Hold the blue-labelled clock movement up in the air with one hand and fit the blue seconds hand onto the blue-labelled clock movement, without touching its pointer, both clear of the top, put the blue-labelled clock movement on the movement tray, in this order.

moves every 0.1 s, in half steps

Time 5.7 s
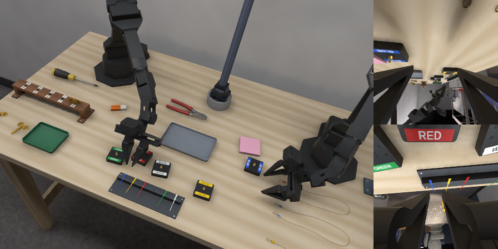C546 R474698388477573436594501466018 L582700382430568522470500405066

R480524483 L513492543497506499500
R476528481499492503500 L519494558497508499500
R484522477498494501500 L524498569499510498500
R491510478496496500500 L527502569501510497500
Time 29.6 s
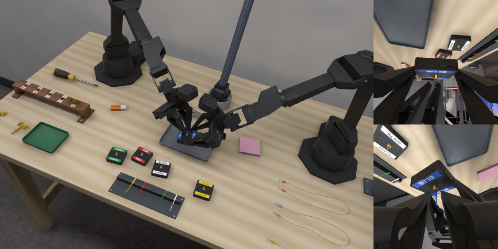C546 R519676408549576457566499575016 L521682411427567512483499401055

R502474495
R503474496
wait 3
R506474499
hold
hold
R506474499494498497500
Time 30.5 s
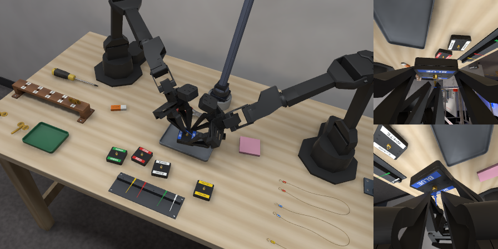C546 R520676409549576457566499575016 L521682411427567512483498401055

hold
R503474496
R500474496495502496500
R499474494
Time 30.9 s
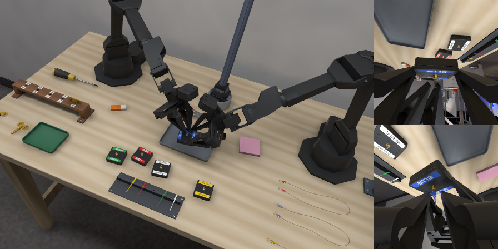C546 R520676409550576457566499575016 L521682411427567512483498401055

hold
hold
hold
R497474495
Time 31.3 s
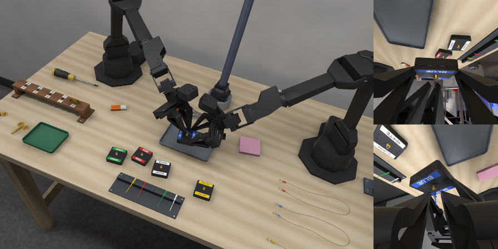C546 R520676409550576457566499575016 L521682411427567512483498401055

hold
R500474496
R500474496
hold
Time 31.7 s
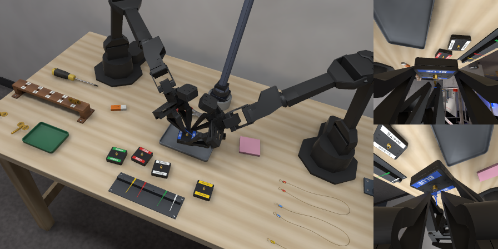C546 R519676408550576457566499575016 L521682411427567512483498401055

hold
hold
hold
R501474497494500497484
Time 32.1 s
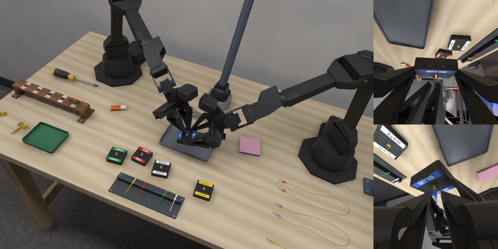C546 R519676408550576457566499575016 L521682411427567512483498401055

hold
hold
L495478498
hold
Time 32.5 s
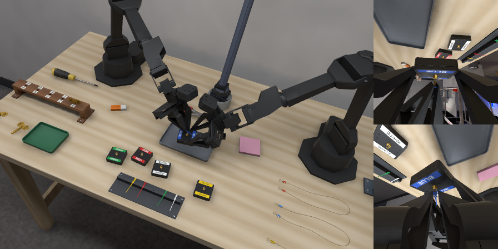C546 R519676408550575457566499575005 L521682411427567512483499401055

hold
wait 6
R501484497496500497500 L492468497497500508500
R501492497499500498500 L490460498
R501498497 L490458498498500510500
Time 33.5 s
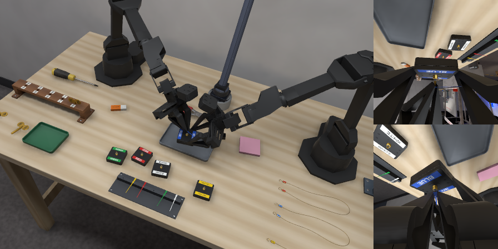C546 R519676408550575457566499575004 L521682411427567511483498401055

R500500496500500500500
R500502496
R501506497
R501508497501500502500
R501510497
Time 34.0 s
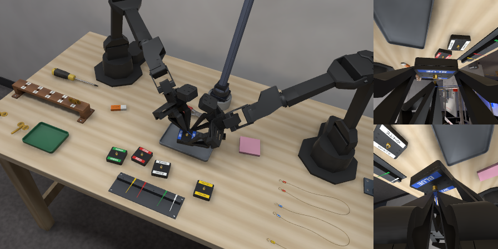C546 R520676408550575457566499575004 L521682411427567511483498401055

R501512497503500501500
R501514497
R502512499503500501500
hold
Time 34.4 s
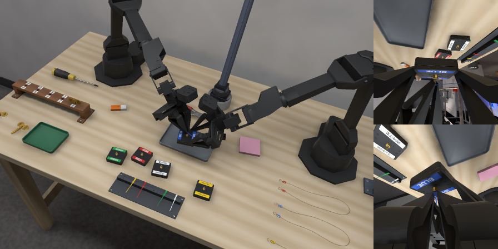C546 R520676408550575457566498575004 L521682410427567511483498401055

hold
R500510500
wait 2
R500496500500500500500 L489462501
R500482500497500499500 L491466500500498509500
R500468500495500498500 L492472497499498507500
R500458500492500497500 L492476497
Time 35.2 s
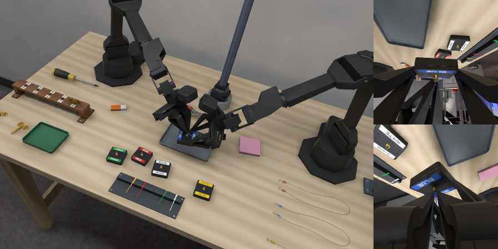C546 R520677408550575457566499575004 L521682410427567511483499401055

R499454498
R499454498
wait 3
R501458497
R503462496
R503466496
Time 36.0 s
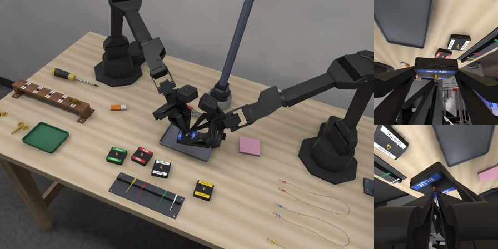C546 R519676408549576457566499575004 L520682410427567511483498401055

R502470495494500497518
hold
hold
hold
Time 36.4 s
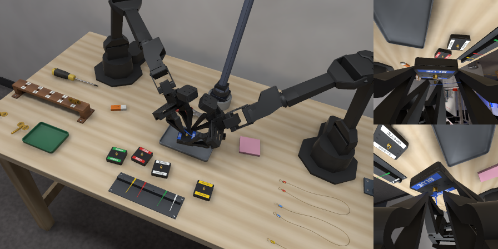C546 R519676408549576457566499575022 L520682410427567511484498401055

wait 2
R488452508 L495478496
R471436522
R445422546
R423420565 L496480497500498504500
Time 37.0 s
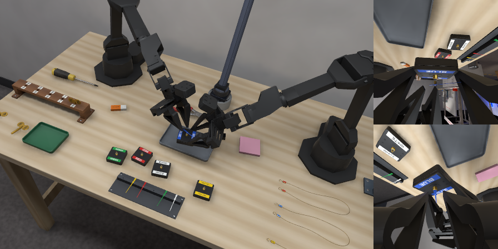C546 R516673411549576458566499575022 L520682410427567511483498401055

R406428576495500496500 L499496512499498503500
R399436579495500496540 L502514530500496500500
R397442580496502497540 L512534562
R400446581496502497540 L518546587500498500500
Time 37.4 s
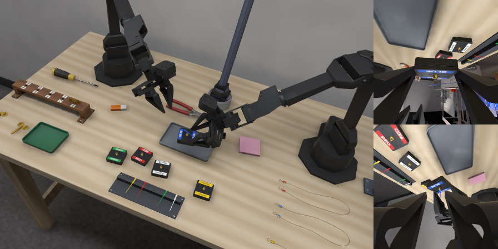C546 R500666423550576457565499576031 L521685413427567510486499401055

R407452582496502497535 L521550593500500500500
R418458581 L521544584504500500500
R435468570 L517538563504502500500
R454474555 L514532545504502500500
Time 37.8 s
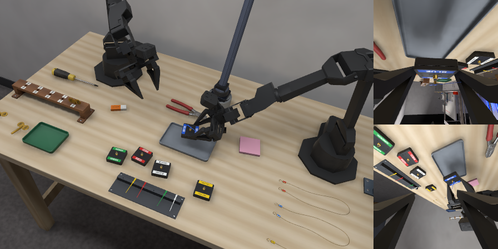C546 R486661435549575457566500575066 L525693428428568511484500401055

R475482535 L511526530505500502500
L507522523507500501500
R497486508 L506520520
L504518516510498502500
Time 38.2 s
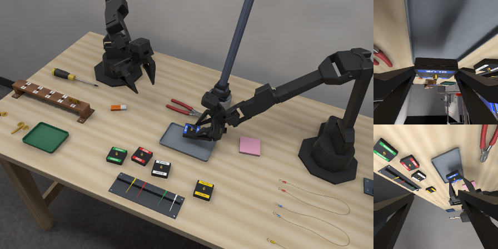C546 R483660439550576457566499575066 L526698432429569514481500402055

L503516514
L501514511508496503500
L499512507506494503500
L498512505505494504500
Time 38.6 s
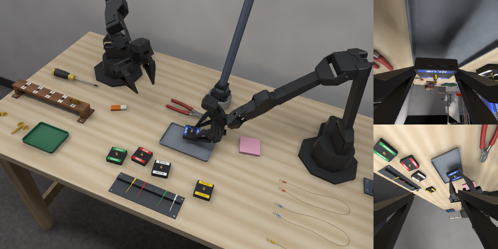C546 R483660439550576457566499575066 L527701433428568514481501402055

L496510502505492504500
L496510497505490504500
L495508494505490504500
L495508491502490504500
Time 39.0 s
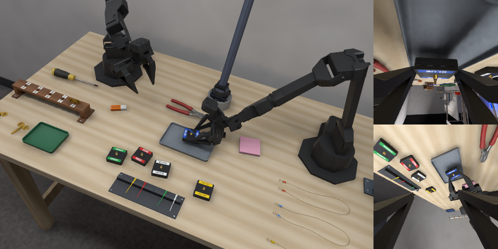C546 R483660440550576457566499575066 L526704432427567512483499402055

L495506491502490504500
L498504492
L498504496503494501500
L496506497503496501500
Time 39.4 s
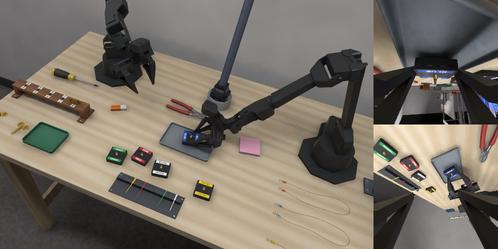C546 R483660440550576457566499575066 L526706430426567509486499401055

L497510499502498499500
L498510501502498499500
L498508501
L498506501500500500500
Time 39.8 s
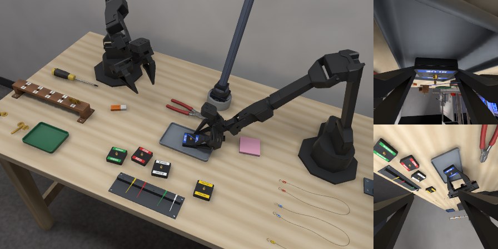C546 R483660440550576457566499575066 L527708430427568509487499401055

L498508501
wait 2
L496494500501500502500
L492482502500500504511
R498484501 L492480502
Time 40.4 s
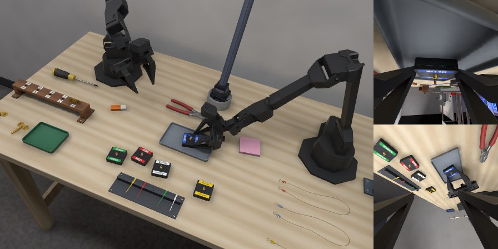C546 R483660440550576457566499575066 L526708430427568509487499401059

hold
hold
L490478503
L490478503501500506500
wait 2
L503460501
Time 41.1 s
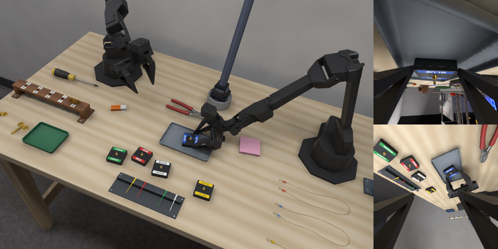C546 R483660440550576457566499575066 L526708430427568509488499401066

L517442498
L524426499502502508500
L524418503503504510500
L517424507504506512500
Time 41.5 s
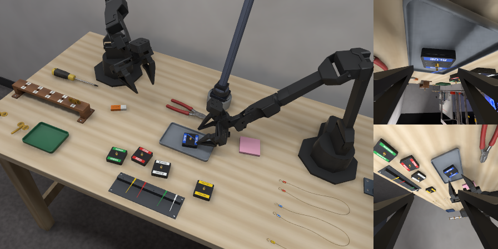C546 R483660440550576457566499575066 L530701431426567510488502401066

L514430509504508512500
L512436510503510510500
L511442508502510508500
L511446508499510507500
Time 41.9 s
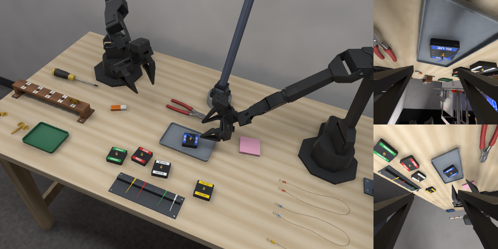C546 R483660440550576457566499575066 L533694432425565515486506401066

L514448506498510505500
L516452505
L517454502497508504500
L519456497
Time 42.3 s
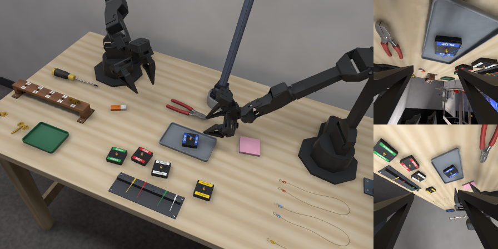C546 R483660440550576457566499575066 L536690433426565517484507402066

L520458494495506503500
L520458490492504502500
L519460488
L519462484490502503500
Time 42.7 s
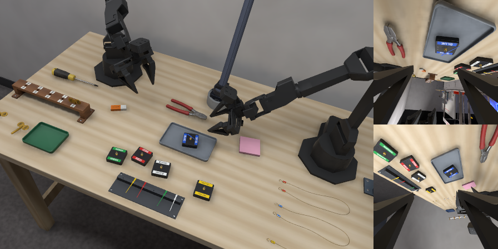C546 R483660440550576457566499575066 L539687432427566517484507402066

L518462479488500504500
L517462476488496504500
L515462477487496505500
L510464477488498506500
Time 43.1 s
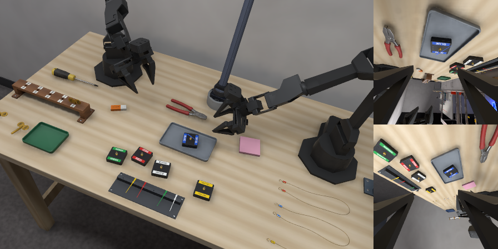C546 R483660440550576457566499575066 L542684429427568511488504401066

L508468480
L504472487492502506500
hold
L500480496498498505500
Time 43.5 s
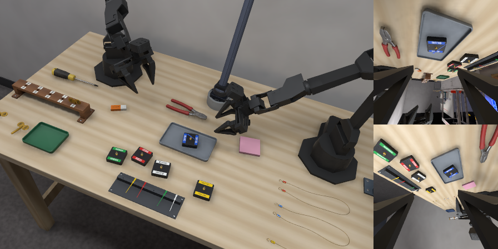C546 R483660440550576457566499575066 L543683427427568509487500401066

hold
L499480498
hold
hold
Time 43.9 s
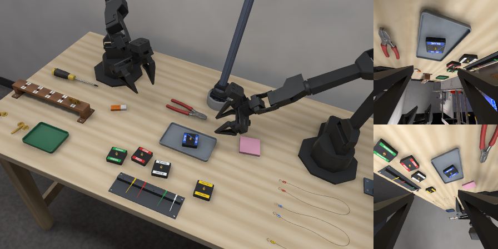C546 R483660440550576457566499575066 L543683427427568508488499401066

hold
hold
hold
hold
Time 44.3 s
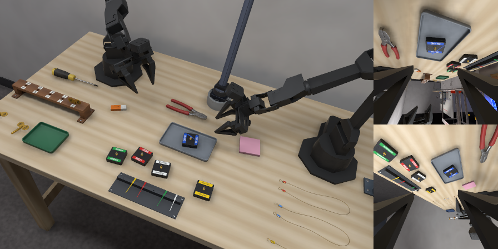C546 R483660440550576457566499575066 L543683427427568508488499401066

hold
hold
hold
hold
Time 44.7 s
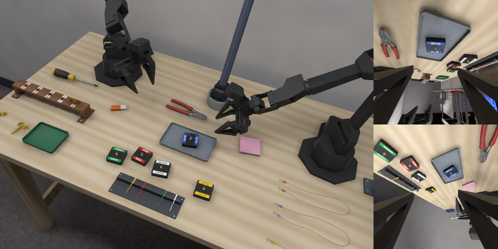C546 R483660440550576457566499575066 L543683427427568508488499401066

done
